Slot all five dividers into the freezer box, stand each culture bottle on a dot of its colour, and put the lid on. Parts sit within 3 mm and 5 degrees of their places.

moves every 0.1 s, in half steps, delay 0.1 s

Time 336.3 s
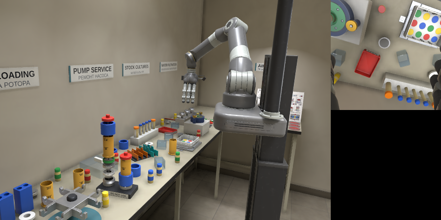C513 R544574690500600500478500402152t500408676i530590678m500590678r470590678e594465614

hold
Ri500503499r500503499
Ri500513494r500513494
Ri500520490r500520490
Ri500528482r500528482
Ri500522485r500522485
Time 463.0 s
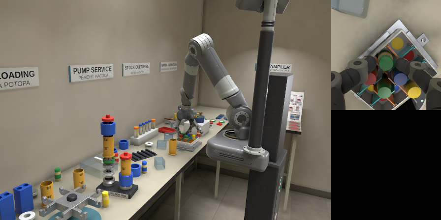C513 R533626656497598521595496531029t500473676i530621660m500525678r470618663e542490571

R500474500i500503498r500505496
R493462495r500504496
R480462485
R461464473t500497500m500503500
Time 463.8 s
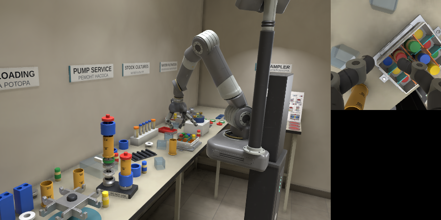C513 R517612645497598521595496531035t500470676i530625657m500528678r470625657e545487556

R408466435
R409468434
R407466433
R409466434
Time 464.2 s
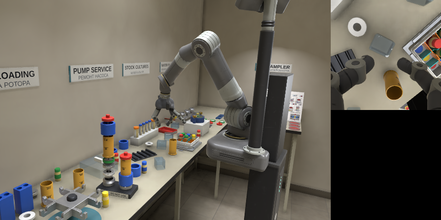C513 R497604630498598521595496531035t500470676i530625657m500528678r470625657e543489542

R409466434
R408466435
R408466435
R409466434
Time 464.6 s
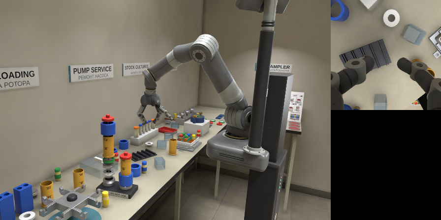C513 R476596615498598521595495531035t500470676i530625657m500528678r470625657e540494532

R409466434
R408466435
R408466435
R411466437
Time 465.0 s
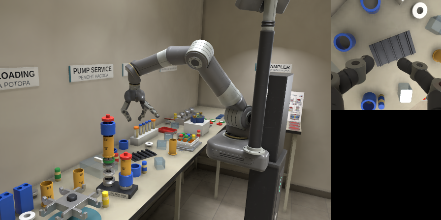C513 R456588599498598521595495531035t500470676i530625657m500528678r470625657e535500526

R416468441
R429474451
R450482464
R470488479
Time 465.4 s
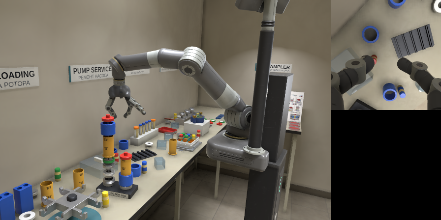C513 R439582587498598521595495531036t500470676i530625657m500528678r470625657e528507525

R488494493
hold
hold
hold
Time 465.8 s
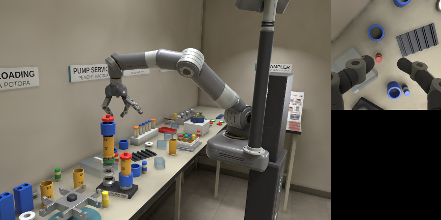C513 R436581585498598521595496531036t500470676i530625657m500528678r470625657e526509525

hold
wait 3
B498500497
B490500488
B478501474
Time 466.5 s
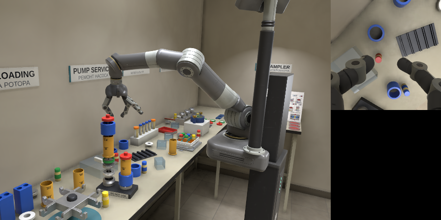C513 R437581586498598521595496531036t500470676i530625657m500528678r470625657e526509525

R506496502 B466501459
B456502448
R502498501 B448503439
R502500501 B443503433
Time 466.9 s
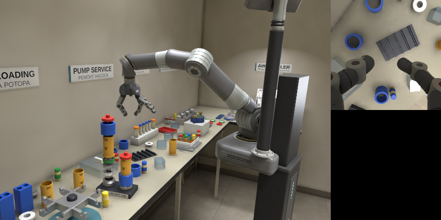C513 R457581599501598521598496517036t500470676i530625657m500528678r470625657e535509527

R502500501 B441504431
B441504429
B444504434
B450503441
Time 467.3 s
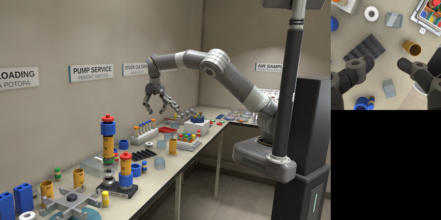C513 R492581614505598520600496495036t500470676i530625657m500528678r470625657e552509526

B457502451
B467502462
R498500499 B478501474
R497500501 B490501489
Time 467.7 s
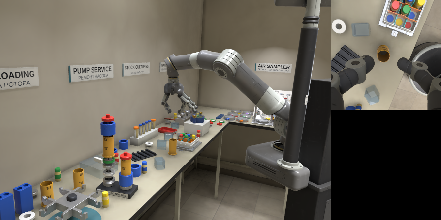C513 R517580619508598519598496481036t500470676i530625657m500528678r470625657e565508523

R494502498 B499501493
B505501485
B508500471
R505500504 B510500458
